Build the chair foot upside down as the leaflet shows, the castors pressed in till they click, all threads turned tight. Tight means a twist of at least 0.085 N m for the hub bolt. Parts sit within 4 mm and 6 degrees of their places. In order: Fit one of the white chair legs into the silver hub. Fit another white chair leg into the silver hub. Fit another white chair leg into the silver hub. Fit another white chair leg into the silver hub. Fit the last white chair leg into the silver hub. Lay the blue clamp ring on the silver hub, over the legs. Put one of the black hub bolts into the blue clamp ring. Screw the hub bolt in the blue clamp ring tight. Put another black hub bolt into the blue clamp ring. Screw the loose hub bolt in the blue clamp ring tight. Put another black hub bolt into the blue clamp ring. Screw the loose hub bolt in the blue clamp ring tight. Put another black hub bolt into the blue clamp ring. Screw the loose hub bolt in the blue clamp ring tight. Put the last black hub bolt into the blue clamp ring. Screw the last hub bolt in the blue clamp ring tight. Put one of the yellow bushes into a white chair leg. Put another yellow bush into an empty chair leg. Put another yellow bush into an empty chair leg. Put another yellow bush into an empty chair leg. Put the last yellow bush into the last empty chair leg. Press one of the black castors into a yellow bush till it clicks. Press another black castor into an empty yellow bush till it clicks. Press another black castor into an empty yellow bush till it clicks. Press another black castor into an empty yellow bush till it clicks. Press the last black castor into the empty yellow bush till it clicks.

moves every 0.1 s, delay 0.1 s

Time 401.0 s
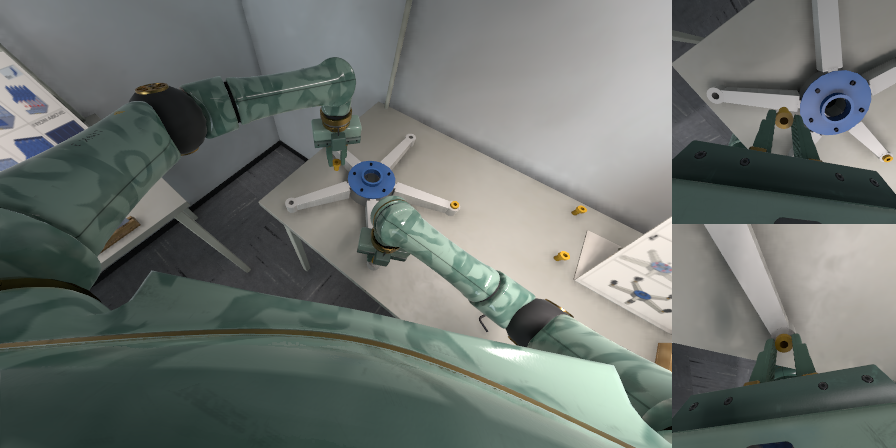C562 R527643299500600500598500481023e584599256 L499617360500600500599500516023e439553320

R500504500
hold
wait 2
R500501500
R500500500500500500519
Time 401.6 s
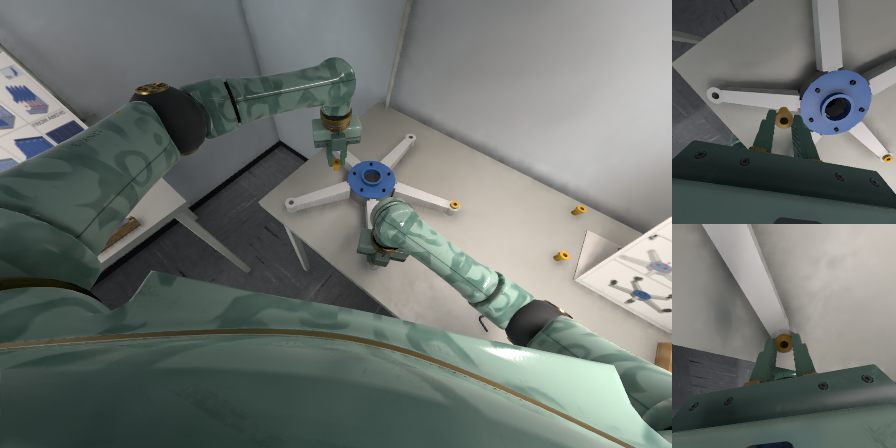C562 R527644299500600500598500481023e584599256 L499617360500600500599500516023e439553320

R500499500
hold
hold
hold
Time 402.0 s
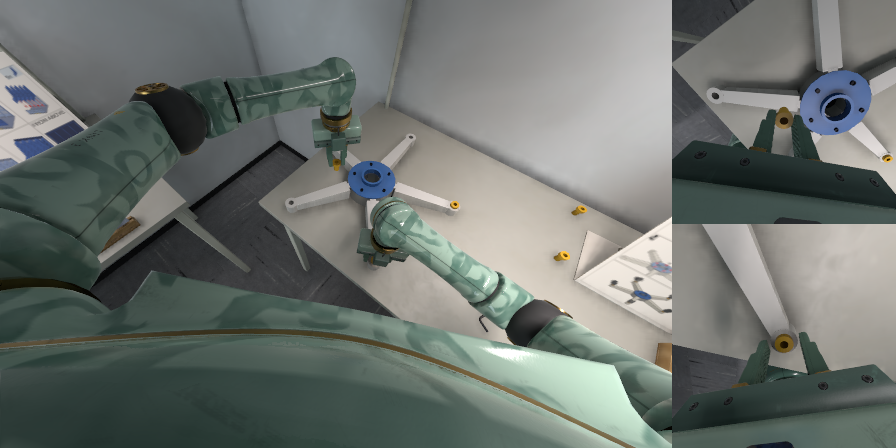C562 R527643299500600500598500481042e584599255 L499617360500600500599500516023e439553320

hold
R500493499 L493504494500498500500
R500487499 L484509487500495500500
R500485499e500498505 L473515480500491500500
R499487500e499498504 L466519475499489500500
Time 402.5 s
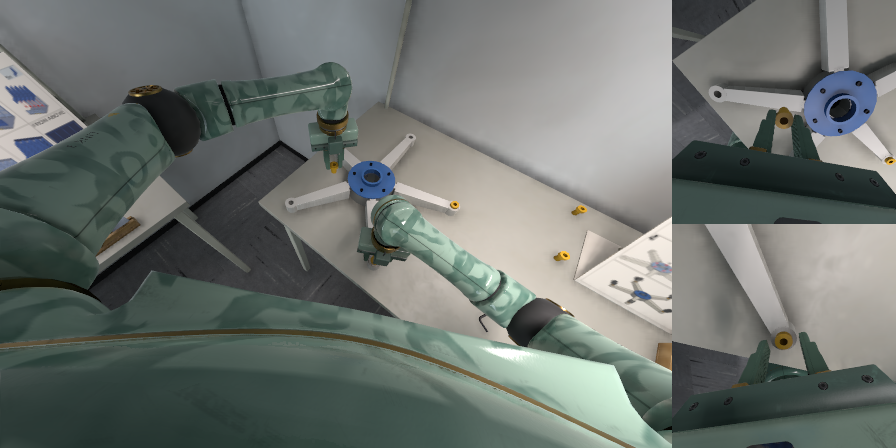C562 R527641299500600500598500481042e584599256 L496619358500600500598500519023e435554320

R499492500 L462522471499487500500
R500497500 L461523470499487500500
L463522472500488501500
L467519475500489501500
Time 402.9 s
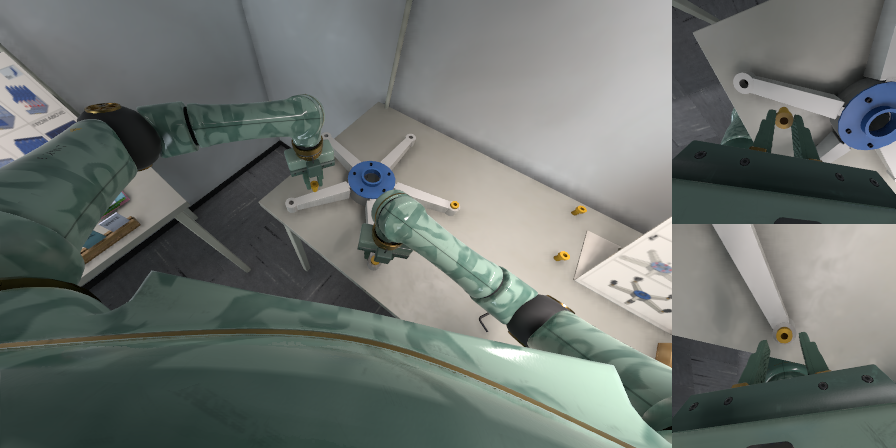C562 R527638299500600500598500481042e584598257 L479629345501600500592499538023e414559313

L475514481499491500500
L483509487499494500500
L492505493
hold
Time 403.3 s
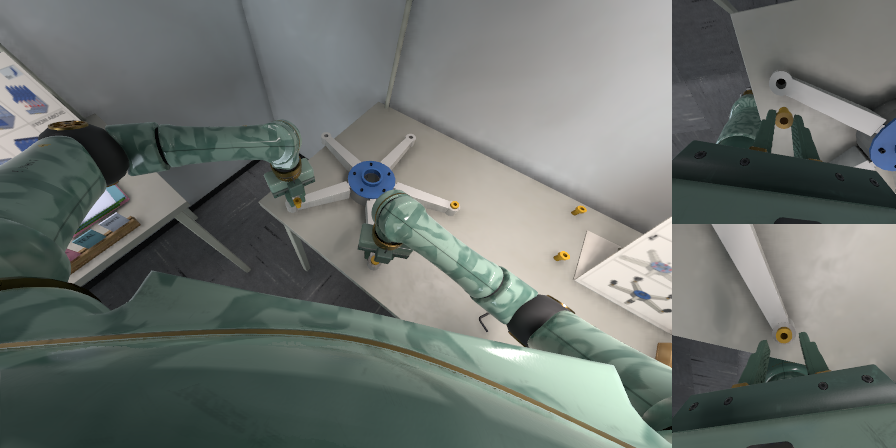C562 R527638299500600500598500481042e584598257 L470634338500600500588500548023e407560309

hold
hold
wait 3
L494502508506500503500
L489504515511500506500
